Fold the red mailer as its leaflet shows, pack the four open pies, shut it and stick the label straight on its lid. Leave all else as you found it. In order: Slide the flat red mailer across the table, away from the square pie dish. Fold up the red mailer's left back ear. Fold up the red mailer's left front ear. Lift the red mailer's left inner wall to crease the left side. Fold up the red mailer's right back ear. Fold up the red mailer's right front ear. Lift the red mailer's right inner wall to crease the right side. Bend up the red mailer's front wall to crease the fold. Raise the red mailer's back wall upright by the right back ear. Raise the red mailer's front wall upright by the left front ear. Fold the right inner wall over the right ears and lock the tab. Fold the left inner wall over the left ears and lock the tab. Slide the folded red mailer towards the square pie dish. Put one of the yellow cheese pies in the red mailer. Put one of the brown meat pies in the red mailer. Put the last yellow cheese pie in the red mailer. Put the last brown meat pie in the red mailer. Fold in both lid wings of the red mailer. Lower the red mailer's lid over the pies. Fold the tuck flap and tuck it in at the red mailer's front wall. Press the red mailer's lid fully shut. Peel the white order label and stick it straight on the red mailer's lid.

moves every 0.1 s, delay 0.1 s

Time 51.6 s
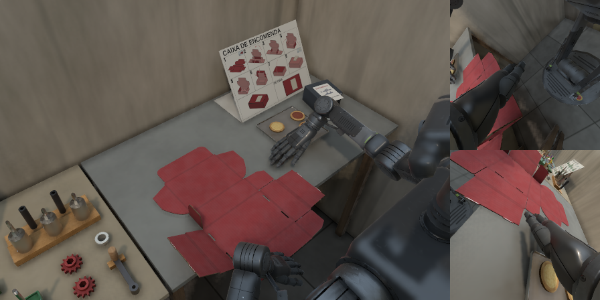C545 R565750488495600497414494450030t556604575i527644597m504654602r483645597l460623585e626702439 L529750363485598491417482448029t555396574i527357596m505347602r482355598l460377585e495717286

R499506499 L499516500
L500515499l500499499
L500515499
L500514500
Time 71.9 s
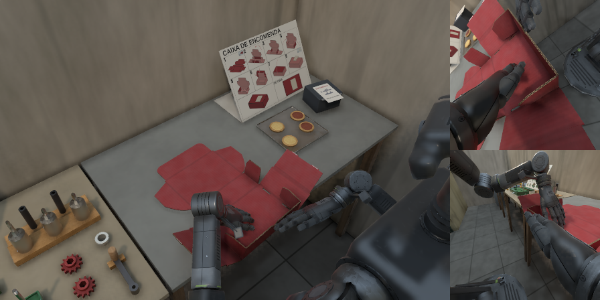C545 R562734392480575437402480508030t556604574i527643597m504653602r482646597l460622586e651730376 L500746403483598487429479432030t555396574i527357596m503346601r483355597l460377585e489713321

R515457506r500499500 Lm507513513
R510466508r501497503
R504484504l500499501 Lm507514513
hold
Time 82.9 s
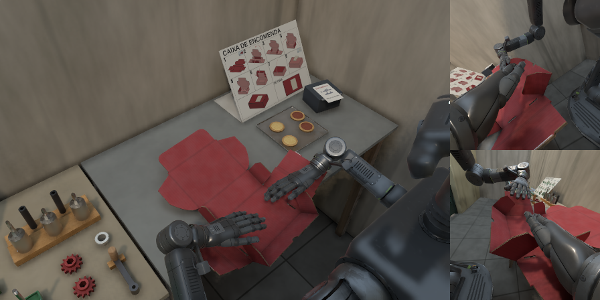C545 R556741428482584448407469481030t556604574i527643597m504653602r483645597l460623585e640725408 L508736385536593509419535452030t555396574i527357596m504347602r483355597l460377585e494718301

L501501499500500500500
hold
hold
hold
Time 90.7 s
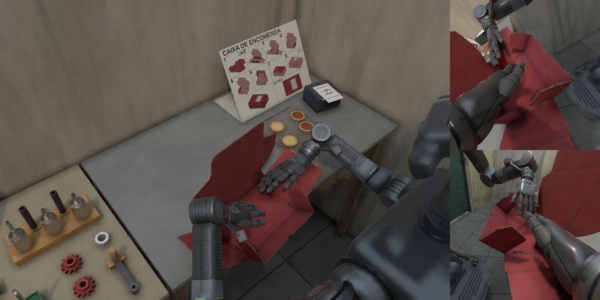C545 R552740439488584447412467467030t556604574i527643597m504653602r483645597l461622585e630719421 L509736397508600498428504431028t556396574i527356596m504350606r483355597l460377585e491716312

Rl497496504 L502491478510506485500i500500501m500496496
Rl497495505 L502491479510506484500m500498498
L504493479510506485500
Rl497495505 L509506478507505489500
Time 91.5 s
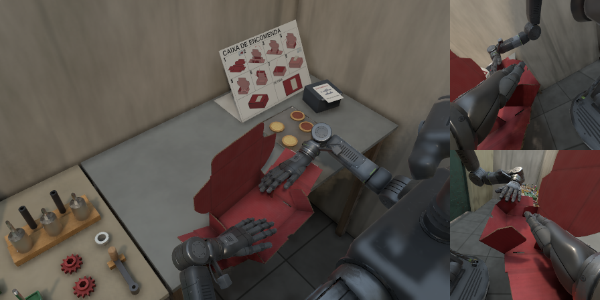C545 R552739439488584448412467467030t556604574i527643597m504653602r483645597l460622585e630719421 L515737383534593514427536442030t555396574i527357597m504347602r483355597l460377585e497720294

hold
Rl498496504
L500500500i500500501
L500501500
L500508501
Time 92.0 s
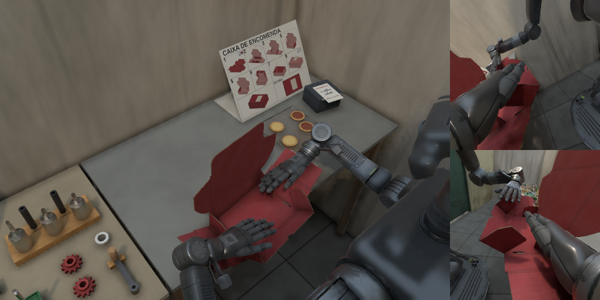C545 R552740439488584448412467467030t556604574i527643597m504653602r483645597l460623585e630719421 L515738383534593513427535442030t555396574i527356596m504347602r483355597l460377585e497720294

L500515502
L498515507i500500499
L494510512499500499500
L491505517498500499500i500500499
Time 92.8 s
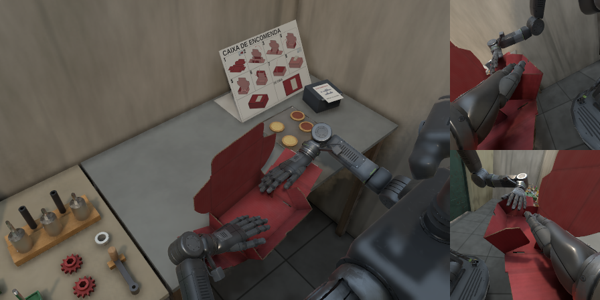C545 R552740439488584448412467467030t556604574i527643597m504653602r483645597l460623585e630719421 L511743391537592510428536441029t557396572i527357596m504347602r483355597l460377585e496720304

L489513515496499498500t498501503
Rl498496505 L490515514496500498500
L491517513496500499500t498501504
Rl498495505 L495514507t498501504
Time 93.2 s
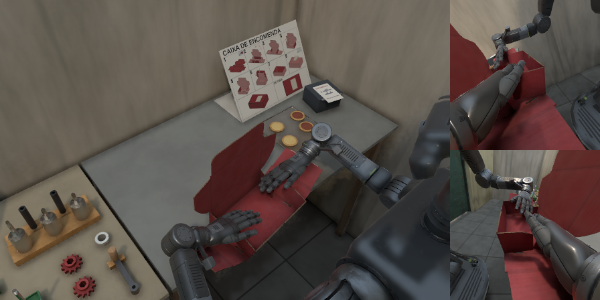C545 R552739439488584448412467467030t556604574i527643597m504653602r483645597l460624584e630719421 L506746397541591506430536439029t555395572i527357596m504347602r483355597l460377585e494719312

Lt498501504
Rl498495505 Lt498501503
Lt500501502
Lt499501502
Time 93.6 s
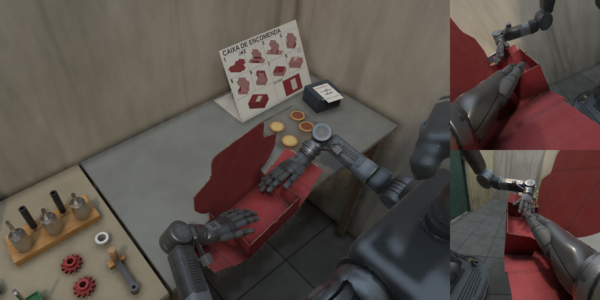C545 R552739439487584448412466467030t556604574i527643597m504653602r483645597l461622586e630719421 L505747398540591506429535439029t554396575i527357596m504347602r483355597l460377585e494719313

R500504499 Lt501501502
R500497499l497497502
R502488500l497497502
R506478505l497498501 Lt501501502
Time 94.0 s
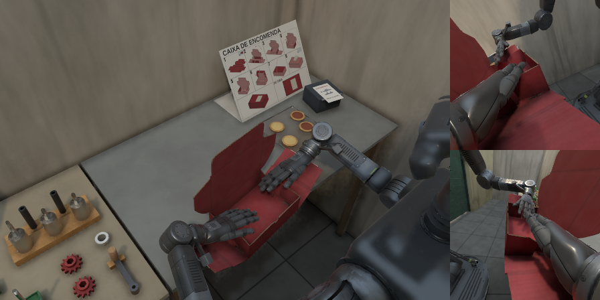C545 R552737439489584447411468467030t556604574i527643597m504653602r483645597l459619590e630719421 L505747399540591506429535439030t555396575i527357596m504347602r483355597l460377585e494719313

R511471510l499500498 Lt502501501
R517465514l501504496e514485518
R522464516l502505495e519482521 Lt502501500
R524462518e524477524 L501507498
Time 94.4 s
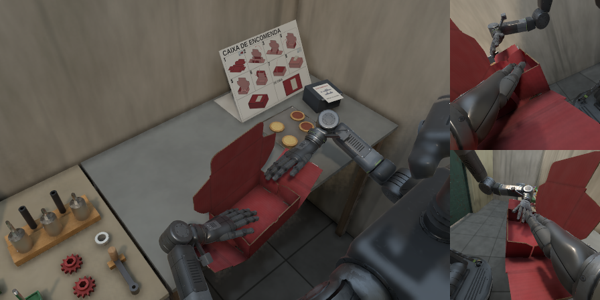C545 R559724443490584446411469467030t556604574i527643597m504653602r483645597l459620589e635714427 L505747399540592506429535439030t556396575i527357596m504347602r483355597l460377585e494719313

R522467516l501503497e521479520 Lt501501501
R513479510l500502497e513486512
hold
Lt499501501
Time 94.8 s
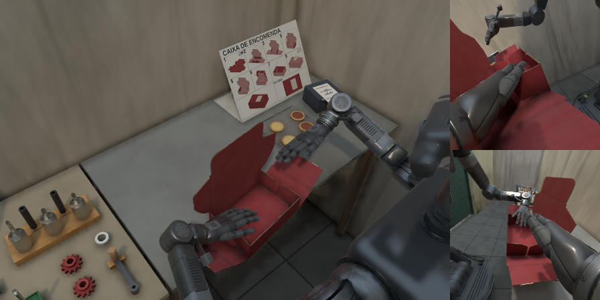C545 R565716448490584446411469467030t556604574i527643597m504653602r483645597l461621588e640708433 L505747399540592506429535439030t557396574i527357596m504347602r483355597l460377585e494719313

Rl499502497
Lt499501501
Rl500502497 Lt499501502
Rl500502497
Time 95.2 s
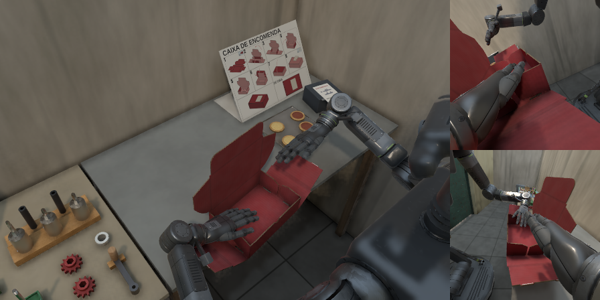C545 R565716448490584446411469467030t556604574i527643597m504653602r483645597l461621588e640708433 L505747399540592506429535439030t554396574i527357596m504347602r483355597l460377585e494719313

R498500500
Lt502501501
Lt501501501
Lt501501501
hold
Lt501501501
Rt505497502i499497503m500499501r500500501 Lt502501501
Rt520476515i499488513m501491509r500486513l499501498
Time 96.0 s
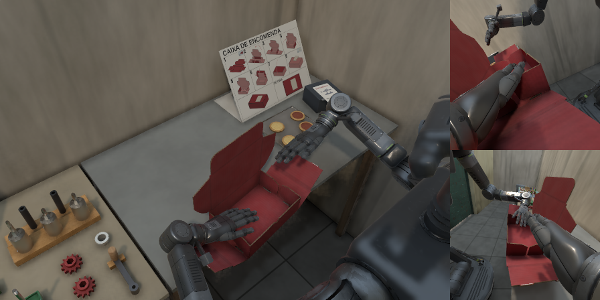C545 R564716448491584446411469467030t557603575i527643597m504653602r483645597l461621588e640708433 L505747399540592506429535439030t555396574i527357596m504347602r483355597l460377585e494719313

Rt519446533i498478519m502478517r503440523l503473515
Rt493419545i498470522m502464520r506403497l512434508
Rt449408536i498478514m501464515r507414460l517422478
Rt443433519i499485508r507454447l513446460
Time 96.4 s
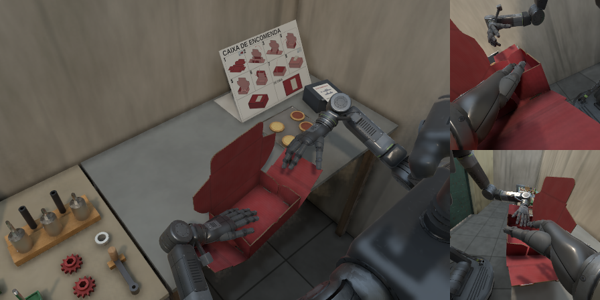C545 R564716448491584446411469467074t559527621i524613621m506619623r487551601l470557598e640708433 L505747399540592506429535439030t556396574i527357596m504347602r483355597l460377585e494719313

Rt461464503m500488502r503490467l508482463
Rt486484497r500498489l504498487 Lt500501502
Rt493493498r500499497l502500494
R500499500t494498499i500497501m500496500l501500497 Lt499501502
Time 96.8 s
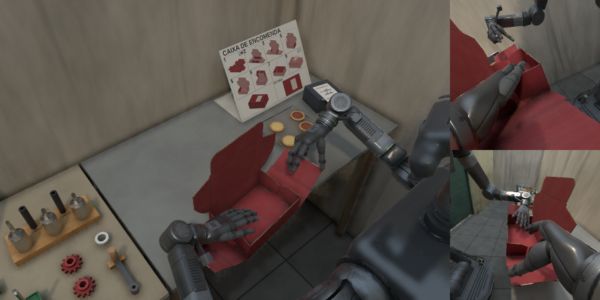C545 R564716448491584446411469467096t520489624i524606624m506607625r490540567l478538563e640708433 L505747399540592506429535439030t556396574i527357596m504347602r483355597l460377585e494719313

R502498504502500504500
R505497509504501508500t498503500i500495501
R506497512506501510500t500504501i500496501m500498500 Lt499501501
R506497513506501511500t500509503i500494502m500496501r500500498l500501499 Lt501501501
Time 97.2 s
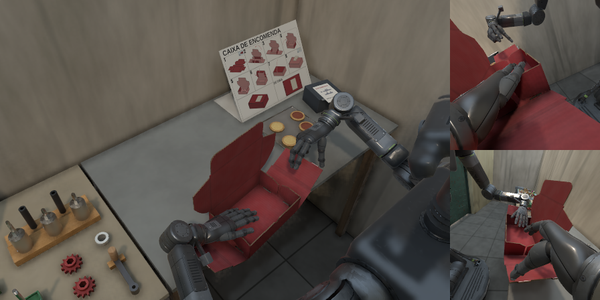C545 R566715451483585450413463467096t515490623i524601625m506603625r490540566l479539560e642709432 L505747399540592506429535439030t554396575i527357596m504347602r483355597l460377585e494719313

R506497513506501511500t500505501i500497500m500495500r500500499l501500500 Lt502501501
R507497513506501511500t500508502i500496501m500495501l501500499 Lt500500501
R507497513506501511500t500497499i500502499m500499500r500500501l500500501 Lt500501501
R506497513506502511500t500500499i500498499m500495500 Lt497500501
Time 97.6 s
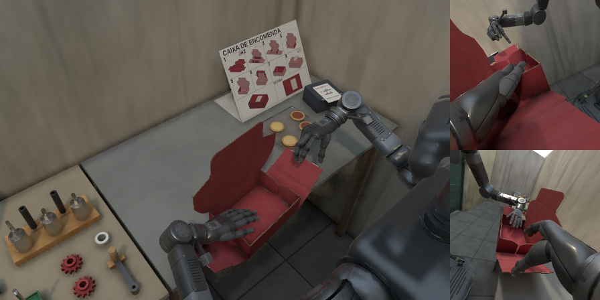C545 R568714456469585457419453464085t515498625i524597626m506598626r490540566l479539559e644709431 L505747399540592506429535439029t555396574i527357596m504347602r483355597l460377585e494719313

R506498513506502511500i500498499 Lt496500501
R506498513506501510500t500503499i500496500
R506500513506501510500i500495500m500495500 Lt498500501
R506503513506501511500t500505500i500495500m500495500
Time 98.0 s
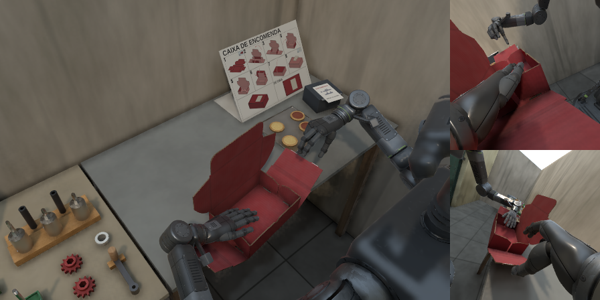C545 R570714462456583465426445461080t515498624i524594626m506593625r490540566l478539560e646710430 L505747399540592506429535439029t551395574i527357596m504347602r483355597l460377585e494719313

R506506513506501511500t500505500i500496500m500495500
R506507513506501511500t500505500i500495500m500495500
R505507512506501510500t500505500i500495500m500495500 Lt499500501
R505507512505501510500t500505500i500495500m501495500
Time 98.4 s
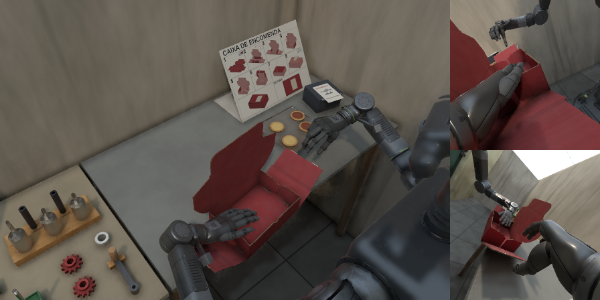C545 R573716467444578473434437458068t515504624i524587625m506587625r490540566l478539560e646711428 L505747399540592506429535439029t551395574i527357596m504347602r483355597l460377585e494719313

R506508513506501511500t500505500i500495500m501495500
R506508513506501511500t500505500i500495500m500495500 Lt498500501
R506508513506501511500t500505500i500495500m500496500
R506507513506501510500t500505500i500495500m500495500
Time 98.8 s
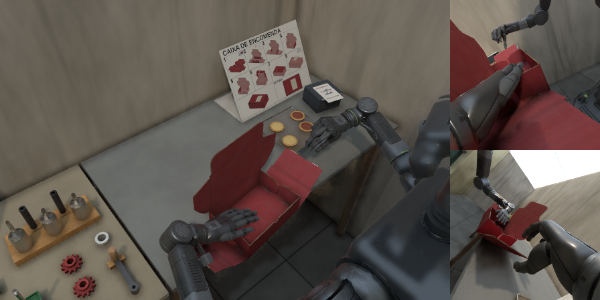C545 R575719473432570479444432453056t515510624i524581625m506581625r490540566l478539560e645712427 L505747399540592506429535439028t550395574i527357596m504347602r483355597l460377585e494719313

R505508511505501509500t500505500i500495500m500496500
R503509508504501507500t500504500i500495500m500495500 Lt499500501
R501512504503501505500t500504500i500496500m500496500
R499515501t500504500i500495500m500495500
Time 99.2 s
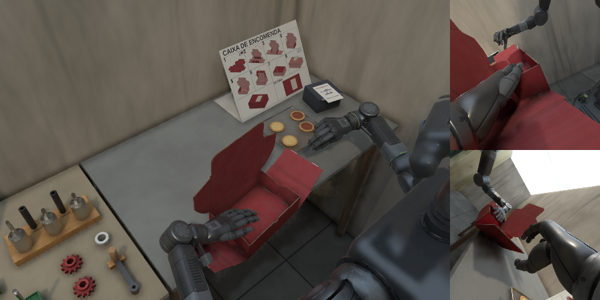C545 R576723476424564484451429450046t515515624i524576625m506575625r490540566l478539560e643713427 L506747399540592506429535439028t549394574i527357596m504347602r483355597l460377585e494719313

R498516499t500504500i500496500m500496500
R497517498t500504500i500495500m500495500
R497517498t500504500i500496500m500496500
R497517497t500504500i500495500m500495500
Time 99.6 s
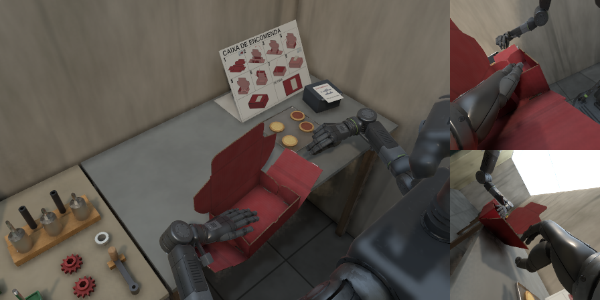C545 R576730476424563484451429450036t515519624i524570625m506570625r490540566l478539560e642714426 L506747399540592506429535439028t549394574i527357596m504347602r483355597l460377585e494719313

R497516498t500504500i500496500
R496516498t500505500i500497500m500497500
R489515496t500505500
R481513493t500505500
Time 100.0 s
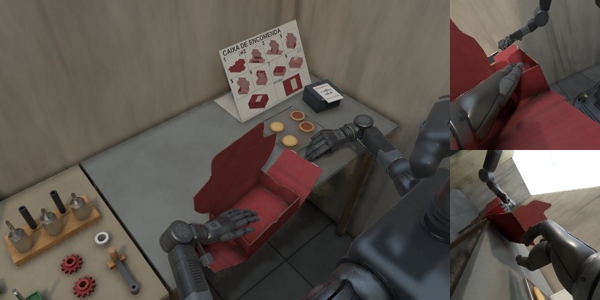C545 R574736475424563484451429450026t515525624i524566625m506566625r490540566l478539560e640715426 L506747399540592506429535439028t549394574i527357596m504347602r483355597l460377585e494719313

R482508494t500504499i500497499m500498499l501500499
Rt500501500i500499500m500499500l501500500
R498500500t500501500m500501500
Ri500501500m500501500
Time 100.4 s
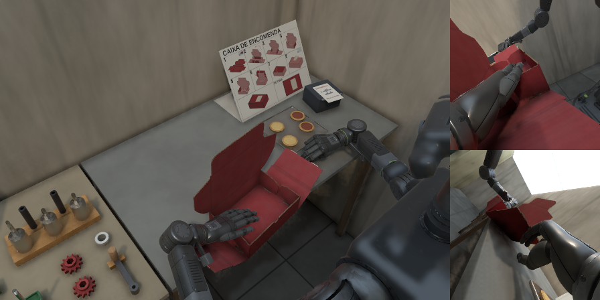C545 R570738474424564484451429450023t516528624i524565625m506566625r490540566l479539560e638716425 L506747399539592506429535439028t549394574i527357596m504347602r483355597l460377585e494719313

Ri500501500
R496494497t499498500i500503500m500502500
R490484491500500499500
R485477485501500499500t500495500i500505500m500505500
R483475483501500499500
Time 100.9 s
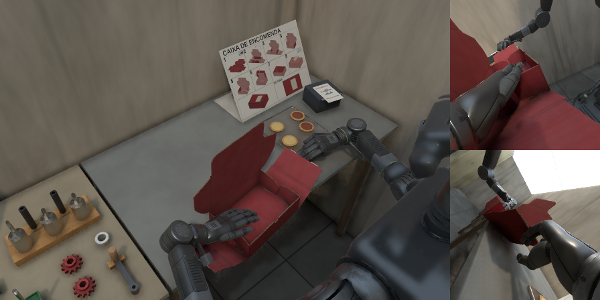C545 R567734471425564485450430450027t515526624i524568625m506568625r490540566l479539560e639717423 L506747399540592506429535439028t549394574i527357596m504347602r483355597l460377585e494719313

R484477484501500499500t500496500i500504500m500505500
R485480486501500499500t500496500i500503500m500504500
R486483486501500499500t500496500i500504500m500504500
R486486486501500499500t500496500i500504500m500505500
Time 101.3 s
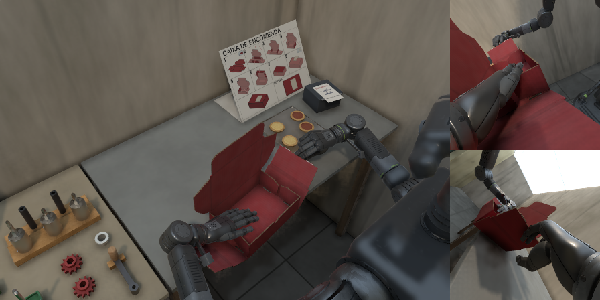C545 R561726465426566486449431448037t515521624i524573625m506573625r490540566l479539560e639719419 L505747399540592506429535439028t549394574i527357596m504347602r483355597l460377585e494719313

R485487485501500498500t500496500i500504500m500506500
R482486483502500498500t500496500i500503500m500506500
R478487479i500502500
R475488475502499499500m500503501
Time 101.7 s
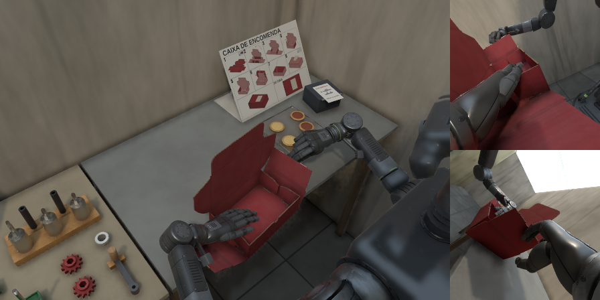C545 R555721458428568488447434447046t515517624i524577625m506578625r490540566l479539560e637721417 L505747399540592506429535439028t549394574i527357596m504347602r483355597l460377585e494719313

R474490475503499497500t500499500i500501500m500503501
R475490478506498494500i500501500
R476492480508497493500t500499500i500502500
R478498481509496492500t500499500m500499499
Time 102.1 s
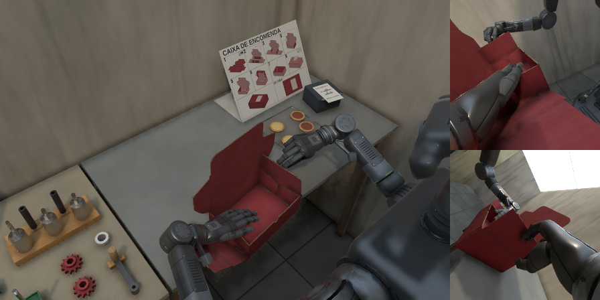C545 R545717450433573491444441441048t515516624i523575625m506581626r490540566l479539560e634722416 L505747399540592506429535439028t549394574i527357596m504347602r483355598l460377585e494719313

R480505482509497492500t500498500i500506500
R482511483509497491500i501508501m500499500
R485514486509497492500t500496500i501511501m500503500
R489516491509497493500i501509500
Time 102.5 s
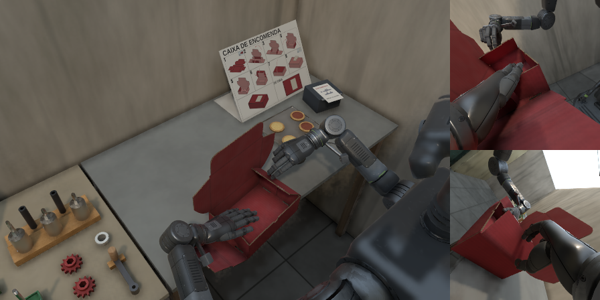C545 R539721444442581497441456432052t515514624i523580625m506580625r490540566l479539560e632721418 L505747399539592506429535439028t549394574i527357596m504347602r483355597l460377585e494719313

R492517494508496493500t500496500i501510500m500504500
R494518496509495493500t500497500i500508500
R496518498510492492500
R497518499511489492500i500502500
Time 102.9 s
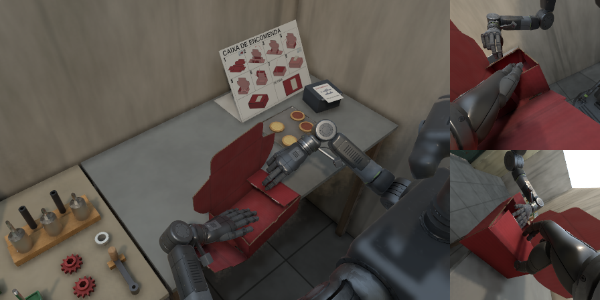C545 R537728442449586504443470424063t515510624i523590625m506584625r490540566l479539560e630720420 L505747399539592506429535439028t549394574i527357596m504347602r483355597l460377585e494719313

R498517500512488492500t500501500i501497500m500498500
R499516500513487492500
R501514500512488493500t500504500i501491500m500496500
R502512501511490494500t501506500i500498500m500498500
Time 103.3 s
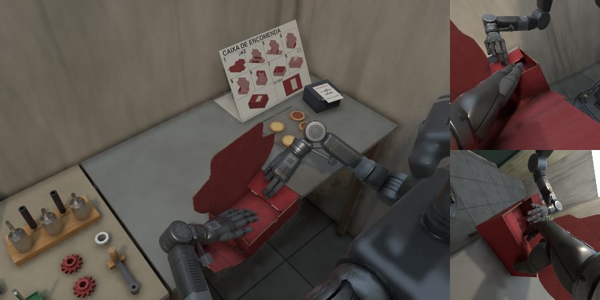C545 R536734442457590510455489412060t515510624i523588625m506582625r490540566l479539560e627717424 L505747399539592506429535439028t549394574i527357596m504347602r483355597l460377585e494719313

R503510501510493496500t501508500i500498501m500498500r500500498l500500498
R503508501508494497500t500509499i500498500m500497499 Lt500499500
R503507501507495497500t500506499i501496500m500496499
R502506501506495497500i501495500r500501498l500500499
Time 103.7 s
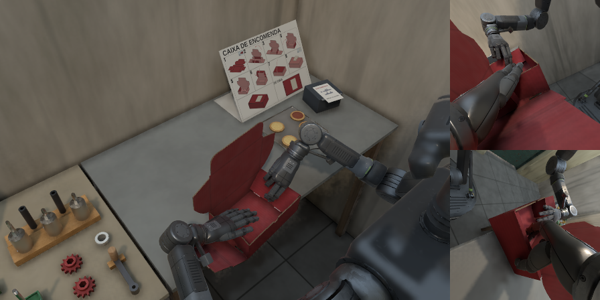C545 R538738443461590517462501407050t515517624i523586625m506579625r490540564l479539558e627715426 L505747399539592506429535439027t550394574i527357596m504347602r483355597l460377585e494719313

R503504501506496498500t500505500i501494500m500496500 Lt500501501
R503504501506496498500t500506500i500494500m500496500l500500499 Lt499501501
R503504501505497498500t500507500i500494500m500496500r500500499 Lt500501501
Rt500508499i500493499m500495499r500500499l500501499 Lt502502501
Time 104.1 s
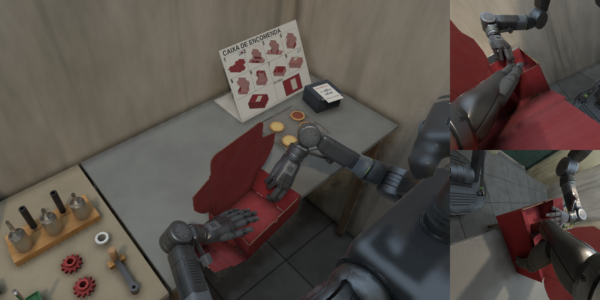C545 R539739443462590522467509406041t515521624i523581625m506574624r490541563l479539557e628715427 L505747399539592507429535439028t550394574i527357596m504347602r483355597l460377585e494719313

Rt499510498i500492499m500495499l500501499 Lt502501501
Rt499510498i500492499m500494499r500500499 Lt501501501
Rt500511498i500492500m500495500l501500499 Lt500500501
Rt500513497i500493499m500495499r500501498 Lt499500501
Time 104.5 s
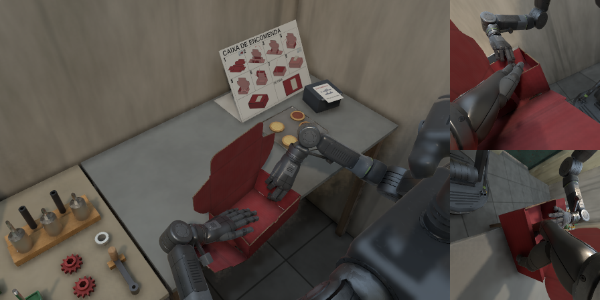C545 R539740444463590523468510406032t515525624i523575625m506567623r490541562l478540556e628715427 L505747399540592506429535439028t552395574i527357596m504347602r483355598l460377585e494719313

Rt500515497i500493499m500495499l500500498 Lt498500501
Rt500516496i500493499m500495499r500501498 Lt499501501
Rt500516496i500493499m500496499r500501497l500500498
Rt499509498i500496499m500499500l500501498 Lt501501501
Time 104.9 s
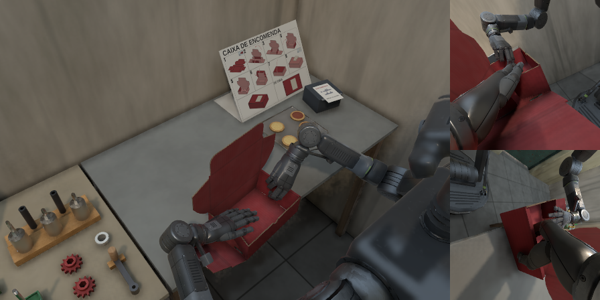C545 R540740444463590523467510406021t516531623i523571625m506562622r490542559l478540554e628714427 L505747399539592506429535439028t551395574i527357596m504347602r483355597l460377585e494719313

Rt498504499i500499500m500502501r499501497l501501498
Rt498500500i500501500m500503502l500501498
Rt497498501i500501501m500504502 Lt499500501
Rt498498501i500502501r500500501l500500501
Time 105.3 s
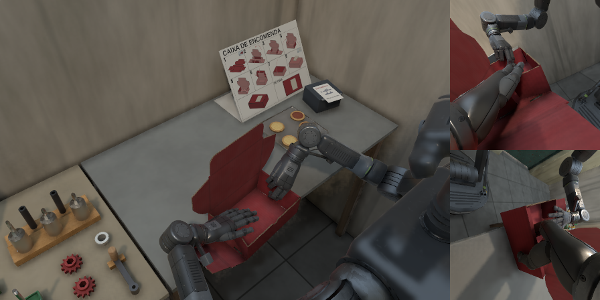C545 R539740444463590523468510406023t516530623i523572625m506564624r490543557l478541552e628714427 L505747399539592506429535439029t552395574i527357596m504347602r483355597l460377585e494719313

Rt498498501m500502501r500499502
Rm500502501r500499503l501499503
Rt499500500r500499503l501499503
Rm500501500r500499503l501499503
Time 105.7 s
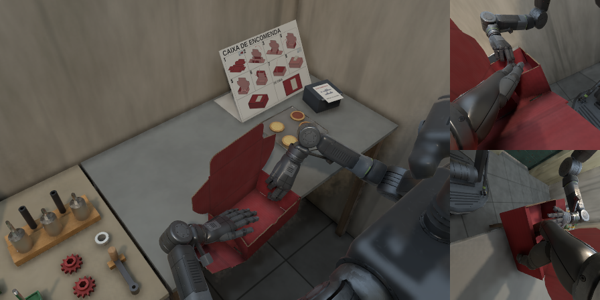C545 R539740443463590523468510406029t515526625i523574626m506567625r490542560l479540554e628715427 L505747399539592506429535439029t552395574i527357596m504347602r483355597l460377585e494719313

R500500500503501499500t500513497i500494499m500495498
R499500500507502497500t502527491i499487497m499488495l501500500
R499501500510503496500t502531488i499484496m499486494r500501498l500501498
R498500499511503496500t502530487i499484495m499488495
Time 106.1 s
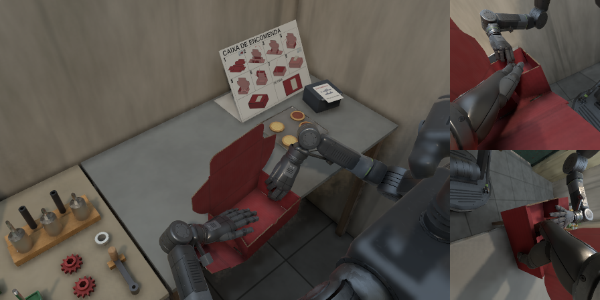C545 R539740444466589531466519408011t517535623i523565624m506557621r490541561l479540555e628714427 L505747399539592506429535439029t552395574i527357596m504347602r483355597l460377585e494719313

R498501497511503496500t501527488i499487497m500492498r500501497l500500498
R498500497511503496500t500526488m500494499l500500498
R499501498508502497500t500527488i499488497m500493498r500500498
R500501500t499530486i499486496m500490496l500501498
